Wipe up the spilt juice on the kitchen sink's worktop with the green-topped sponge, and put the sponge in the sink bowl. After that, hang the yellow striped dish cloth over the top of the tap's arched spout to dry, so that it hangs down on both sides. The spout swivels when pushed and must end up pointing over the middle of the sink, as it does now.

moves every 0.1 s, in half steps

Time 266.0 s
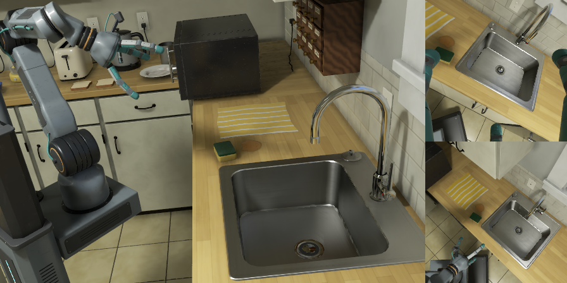C527 R446585533579559516514507401142t500418647i571541647m429541647e345564579

R503500500t500501500i499500500m501500500
R508510508497494500500t500512500i490494500m510494500
R517528520494482500500
R530552535489468497500t500511500i491495500m509495500
R544574550484454496500t500507499i491495499m509495499
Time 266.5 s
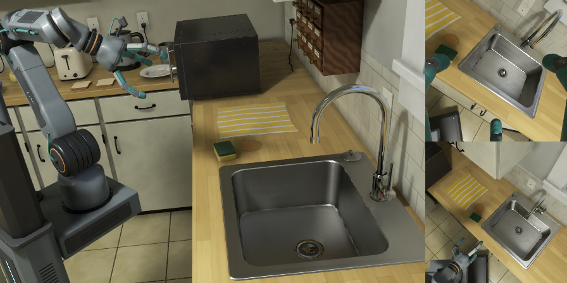C527 R449590536578559522525503403122t500431647i560535647m440535647e343564576

R552590561480444497500t500506500i491495500m509495500
R555594564480442497500t500505500i497498500m503498500
R542574551483454497500t500506500i497498500m503498500
R525544531t500500501i493496500m507496500
Rt500512501i476486498m524486498
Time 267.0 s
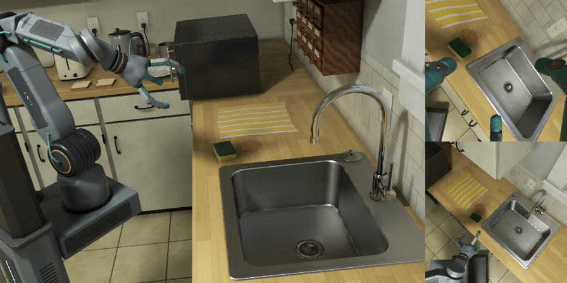C527 R457604546569561538553493415103t500438647i551529647m449529647e345558561

Rt500502500i499500500m501500500
R503502503500498500500t500514499i489493499m511493499
Rt500496499i512507500m488507500
hold
hold
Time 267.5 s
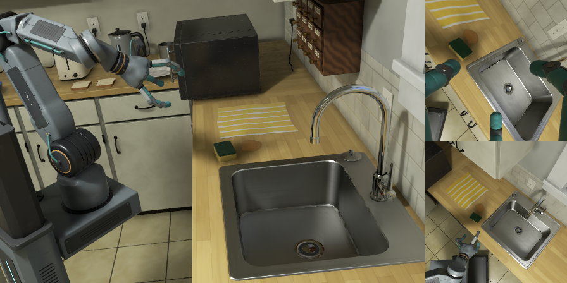C527 R457605547569561539554492416098t500441647i549528647m451528647e346558560

hold
hold
R518508482496498501500
R538520465489494503500
R566540456482482504500
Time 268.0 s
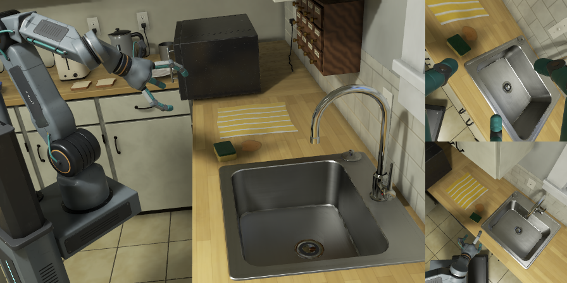C527 R460607544568563538556490418103t500440647i552530647m448530647e349556559

R586556462476468504500
R592568487473456504500
R588572514475450503500
R578570544477446503500
R569570564480444500500
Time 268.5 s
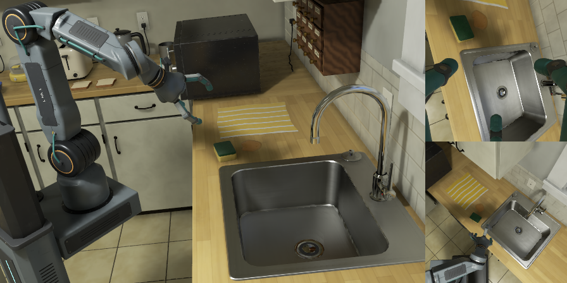C527 R477620544553572546578480441103t500440647i552530647m448530647e372550545

R559570579483442500500
R552572589484442499500
R544574598484442499500
R538576603487442499500
R531578608487442499500
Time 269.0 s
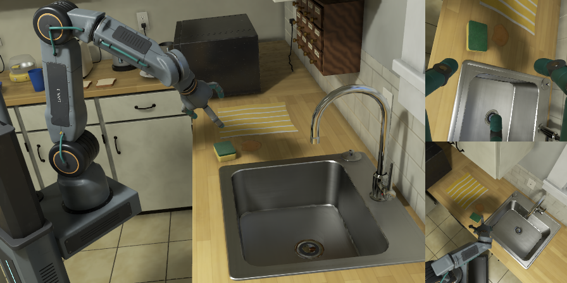C527 R486635563532577555595475479103t500440647i552530647m448530647e394551539

R527582609489442497500
R521588609487442496500
R515594606490442496500
R513602600490442496500
R511608588490444496500
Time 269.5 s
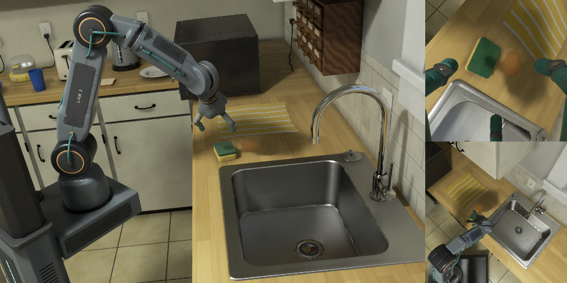C527 R490654584511582557594473520103t500440647i552530647m448530647e416557543

R510598566490454496500
R508582545493464496500
R504552524
hold
R501508504500496500500
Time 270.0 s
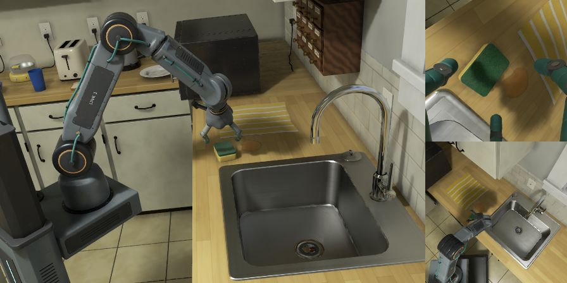C527 R491667591501584555588473539103t500440647i552530647m448530647e430564548

hold
hold
hold
R500516508
R500534520
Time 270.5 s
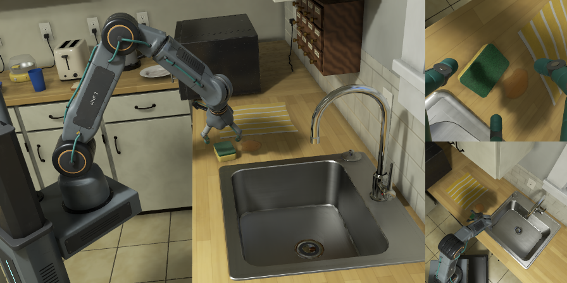C527 R491668592501584555588473540103t500440647i552530647m448530647e431565549

R500556534499502499500
R503566542
R501570541
R501566535
R499558527
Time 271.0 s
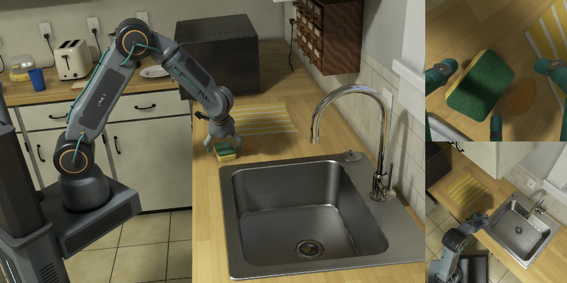C527 R492681599502584554588473539103t500440647i552530647m448530647e438570554

R499548518
R500530511
hold
hold
hold
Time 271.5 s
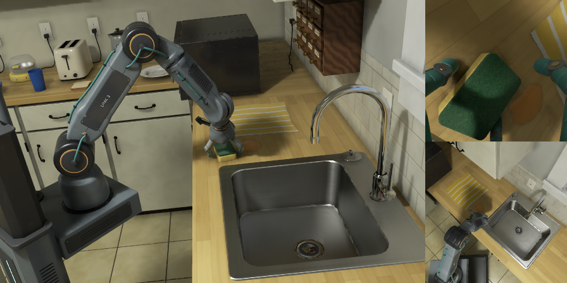C527 R492686601502584554588473539103t500440647i552530647m448530647e441573556

hold
hold
hold
R497498500
hold
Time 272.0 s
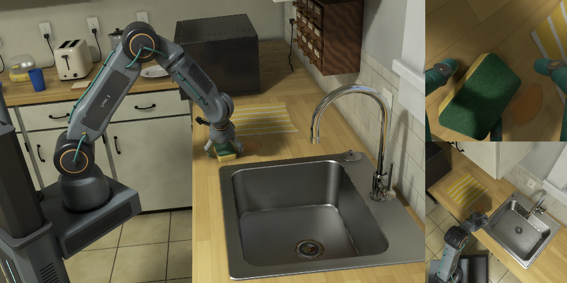C527 R492686601502584554588473539103t500440647i552530647m448530647e441573556

hold
hold
hold
Rt500524500i482489500m518489500
Rt500526500i482490500
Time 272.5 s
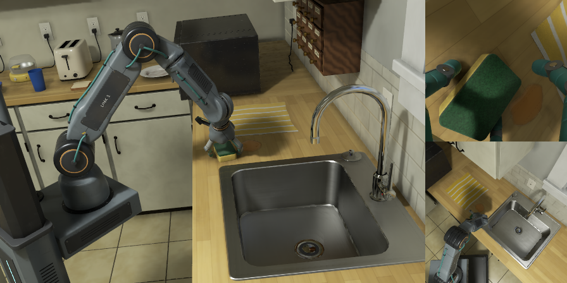C527 R492686601502584554588473539086t500451648i545526647m455526647e441573556

Ri483490500m517490500
Ri489494500m512493500
hold
hold
Rm505496499
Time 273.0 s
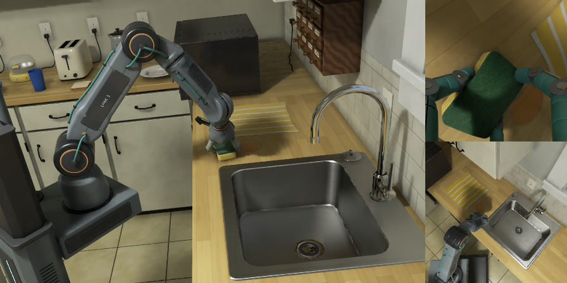C527 R492686601502584554588473539058t500462647i530517647m467521648e441573556

hold
hold
R508484511
R518472524
R535474550
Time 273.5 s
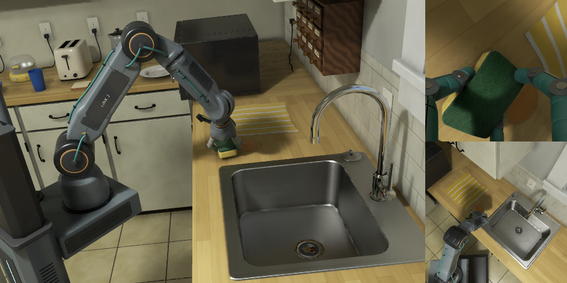C527 R493684603502584554588473539057t500462647i530517647m468521647e441573556

R551490568
R555510569
R554524557
R554526537
R558522524
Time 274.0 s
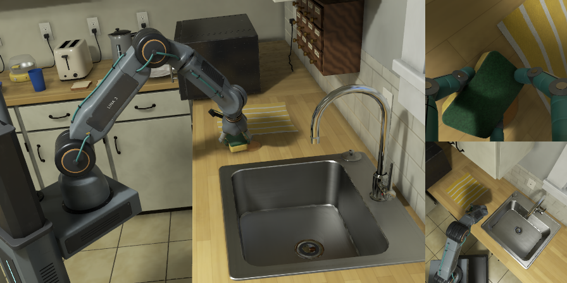C527 R504686614501584554588473539057t500462647i530517647m468521647e447580563

R564514518
R568506517
R572502516
R575500516
R575500513t500504499
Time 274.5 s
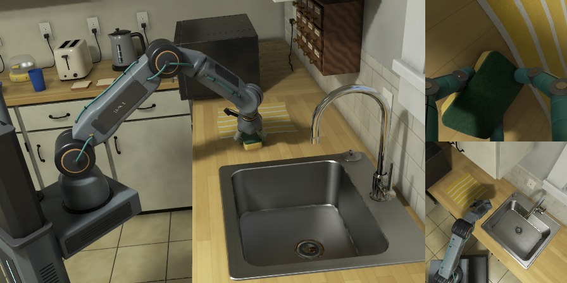C527 R518688618501584554588473539057t500463647i530517647m468520647e455589565

R572500507
R554500483
R528500463
R492500458
R459498462
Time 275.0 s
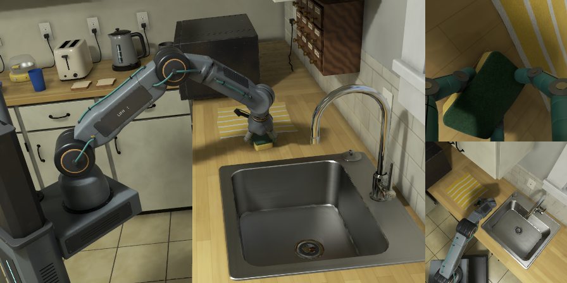C527 R525688614502584554588473539056t500464647i530518647m468521647e459595563

R438498472t500505500
R426498477t500507499
R424500480t500504500
R424496483t500501500
R432482486
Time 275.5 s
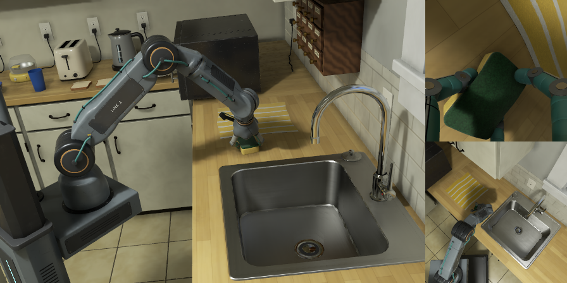C527 R511688609502584554588472539056t500465647i530518647m468521647e452585560

R446462486
R475436475500504500500t500502499
R500418458500508500500
R527424428501516501500
R545442401500520503500
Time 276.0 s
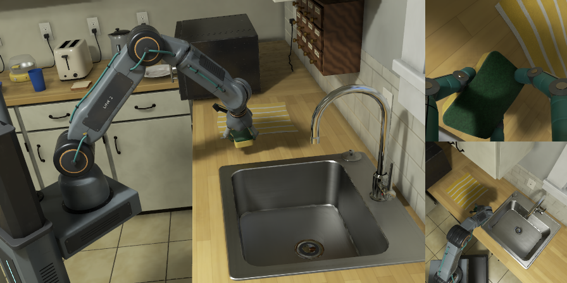C527 R509675601505584554590472534057t500463647i530517647m468521647e444576556

R555460383499524501500
R559470376500526500500
R561474371500528500500
R561476371500528500500
R562476370500528500500
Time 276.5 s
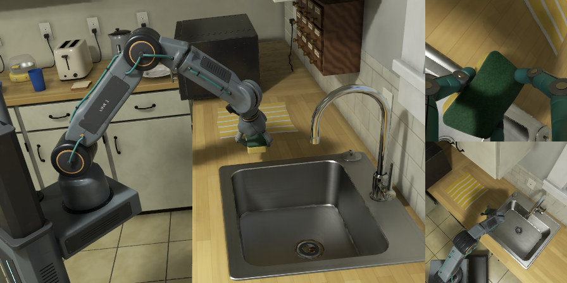C527 R521670577514584553595473517057t500463647i530517647m468521647e445575544

R561476371500528500500
R559476373499528499500
R557476378499528499500
R548480398499522499500
R537484421500518500500
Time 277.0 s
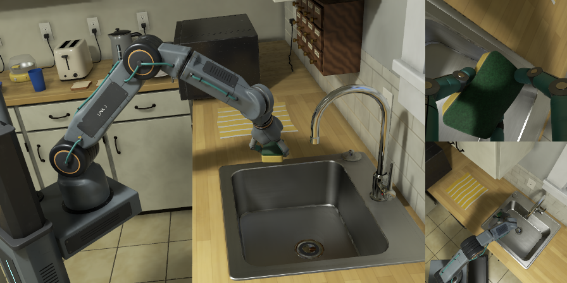C527 R532665553524584549596473500057t500463647i530517647m468521647e447578532

R523490452
hold
R503496492
hold
hold
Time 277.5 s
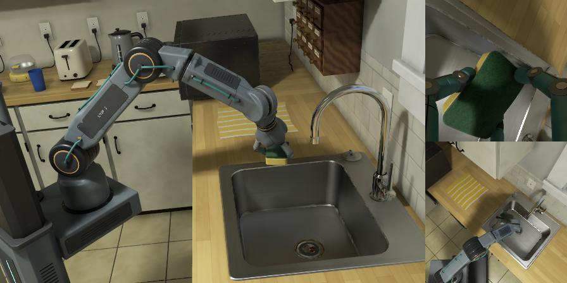C527 R534665548525584549596473497057t500463647i530517647m468521647e448579530

hold
R500520497
R501546493
R504582487
R504606484
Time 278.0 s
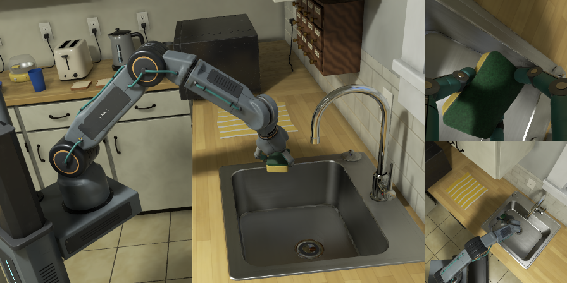C527 R535673547525584549596473497057t500463647i530517647m468521647e450581529

R503622483
R501630484
R501630487
R501630490
R500626494
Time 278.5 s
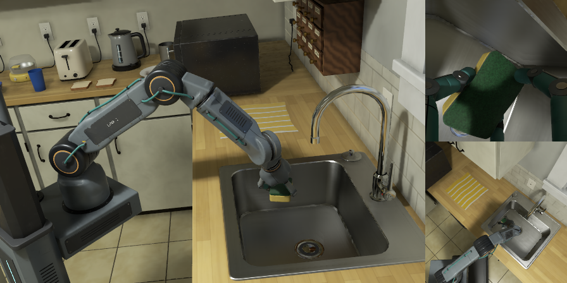C527 R536698544525584549596473497057t500463647i530517647m468521647e460594525

R499624496
R499620499
R499616499
R499600499
R497582500
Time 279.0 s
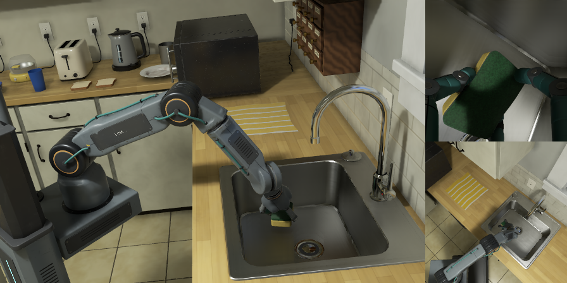C527 R536722544525584549596473497057t500463647i530517647m468521647e468609524

R497562500
R499548501
R499530501
R499516501
hold
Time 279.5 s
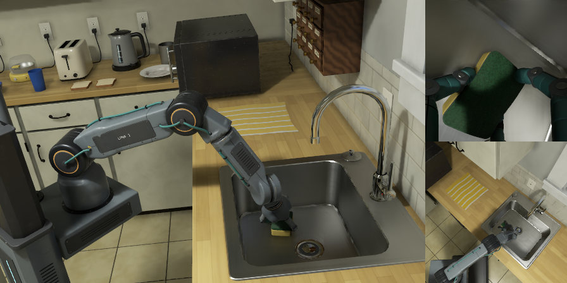C527 R536730544525584549596473497057t500463647i530517647m468521647e471616523

hold
hold
R500490500t500495499i506503499m496500499
R500480500t500483499i515508500m486505499
R499456501497502500500t500482499m484506499
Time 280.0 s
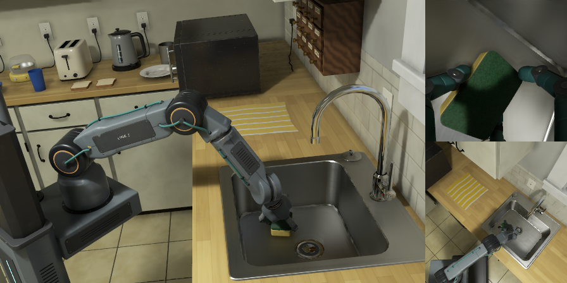C527 R536728544525584548596473497075t500453647i537522647m460523647e470616523

R499430501497504500500t500485499i510506500m486505499
R499396501497506500500t500496500m496502500
R497374500499508501500t500503500m502500500
R499358501497508503500
R497352503497508503500
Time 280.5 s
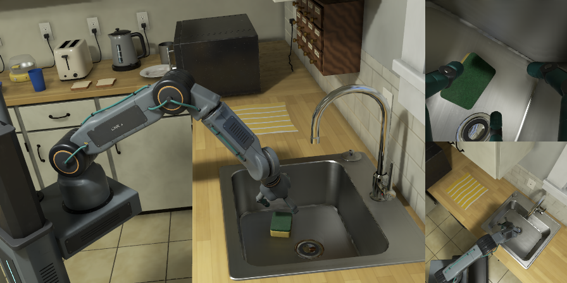C527 R536707544527585546596473493088t500448646i544526647m455526646e464601525

R499350501497508503500
R497350503497510503500
R494350511497510503500
R490354524497512503500
R482366549497516503500
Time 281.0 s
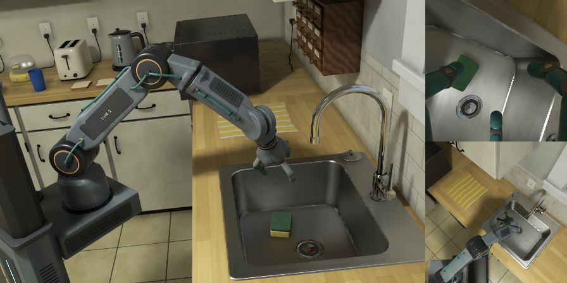C527 R535677546529586542596475486087t500448646i544526647m455526646e452583529

R472382574497520503500
R463408602497522503500
R456434620497524503500
R452458633497526503500
R449470639497526503500
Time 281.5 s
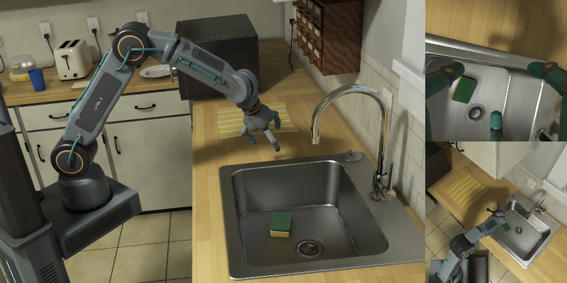C527 R528662567533588535593476471087t500448646i544526647m455526646e439570542

R448476640497526503500
R448480640499526501500
R449484641499526501500
R449488641500526500500
R448492643500526500500
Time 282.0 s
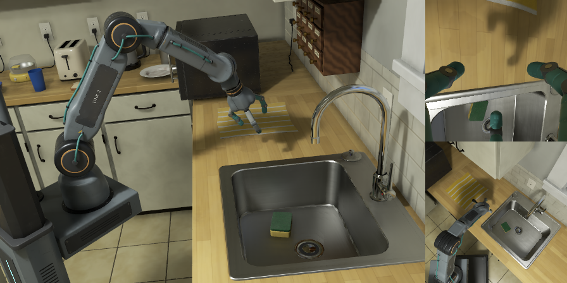C527 R519659595538589527586476456087t500448646i544526647m455526646e430565556

R448496643501524499500
R448502643503524500500
R449508641503524497500
R448514640503526497500
R448516640504526496500
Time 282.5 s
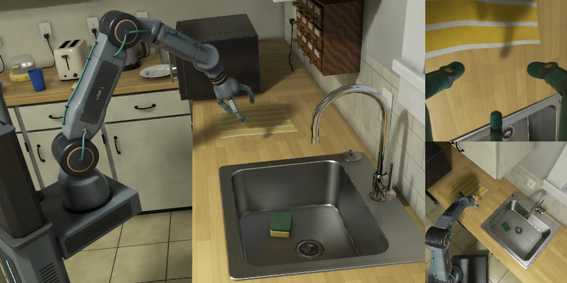C527 R509661623543588520578476442087t500448646i544526647m455526646e425566570

R448520640504524496500
R449522639504524496500
R449528639503524494500
R450532637504526493500
R452542633506526494500
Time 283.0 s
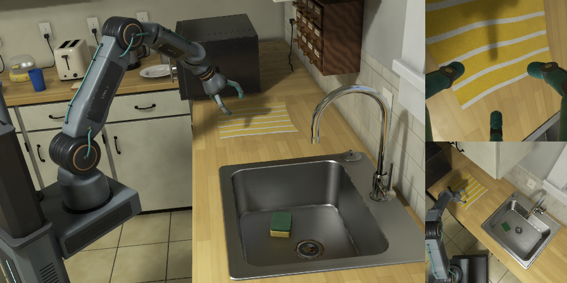C527 R499666651549586514566474429087t500448646i544526647m455526646e423573588

R456548623507524496500
R462546600506520497500
R472538576506516497500
R482524547
hold
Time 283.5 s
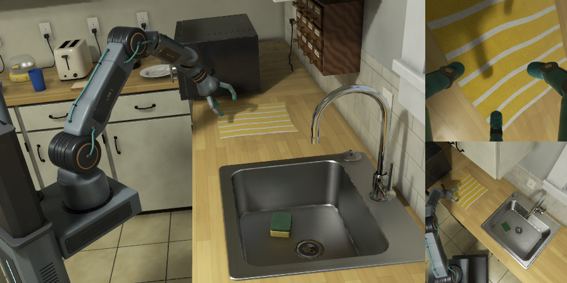C527 R494674668552585510556475421087t500448646i544526647m455526646e422584603

hold
R497500500500500500500
hold
hold
R507514499
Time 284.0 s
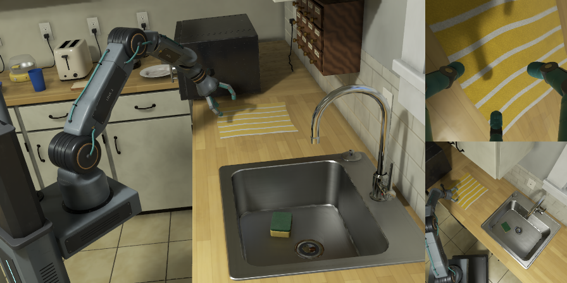C527 R493674669552585510556475421087t500448646i544526647m455526646e422585604

R511532500
R517550500
R517558503
R511554500
R508542500
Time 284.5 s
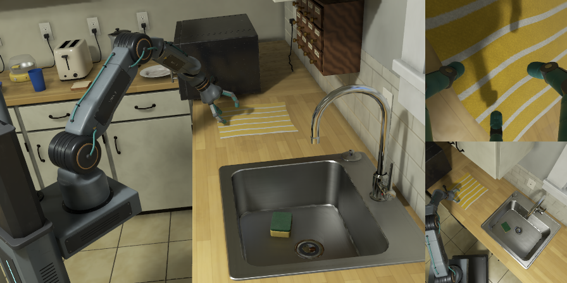C527 R496684669552585510556475421087t500448646i544526647m455526646e425590607

R503530497
R501520499
R500512497
R500508497
Rm499498501
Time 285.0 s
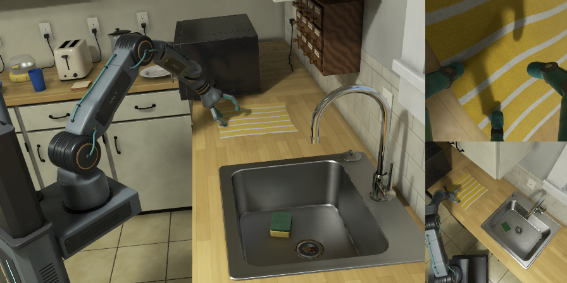C527 R496687669552585510556475421086t500448646i544526647m457527646e426592608

Rm498498501
hold
hold
Rt500505500i496497500m503495501
R501508499
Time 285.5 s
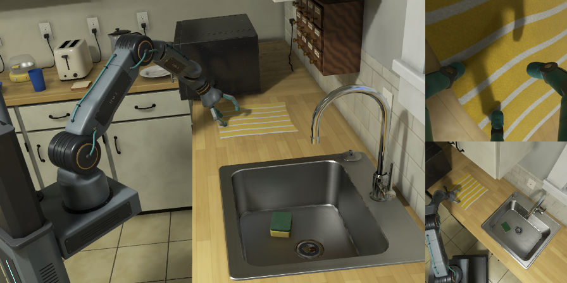C527 R496687669552585510556475421083t500450646i543525647m458527646e426592608

Rt500505500m504496501
Rt500505501i496498500m503495501
Rt500505500i495498500m503495500
Rt500505500m503495500
Rt500505500i496498500m503495500
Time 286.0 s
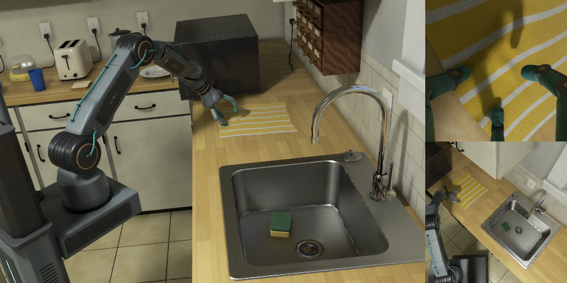C527 R496688669552585510556476421069t500457646i537522647m464523646e426592608

Rt500505500i496497500m503496500
Ri496497500m503496501
Rt500505500i496497500m503496500
Ri495497500m503496501
Rt500504500i495497500m503496500
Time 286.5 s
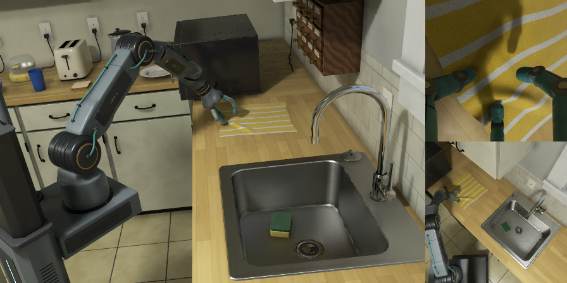C527 R496688669552585510556476421056t500464646i531518647m470520646e426592608

R501500499t500504500i495498500m503496500
Rt500504500i495498500m503496500
Rt500504500i495497500m503496500
Rt500504500i495497500m503497500
Rt500504500i495497500m503497500
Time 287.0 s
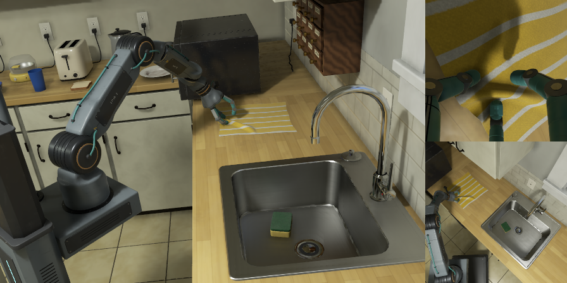C527 R496688669552585510556475421043t500470646i524514647m474515646e426593608

Rt500504500i495497500m503497500
Rt500504500i495497500m504498500
Rt500504500i495497499m504498500
Rt500504500i495497499m504498500
Rt500504500i495497500m504498500
